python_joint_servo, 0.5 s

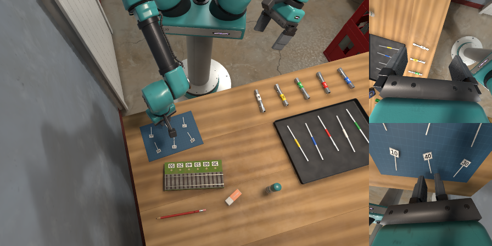R joints -18 53 86 -25 52 -8, 697 -72 39, -2 -2 -100, 70 -72 0, 20. L joints -9 0 124 -6 34 125, 475 261 278, 39 -32 -86, -85 -48 -20, 94. Camera 1029 90 860, -37 -9 -93, -13 99 -4
right.servo_j([-0.317, 0.924, 1.503, -0.442, 0.900, -0.140])
right.gripper.move(0.020)
left.servo_j([-0.161, 0.000, 2.157, -0.097, 0.592, 2.189])
left.gripper.move(0.094)

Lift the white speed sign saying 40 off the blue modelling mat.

right.servo_j([-0.299, 0.948, 1.518, -0.461, 0.859, -0.131])
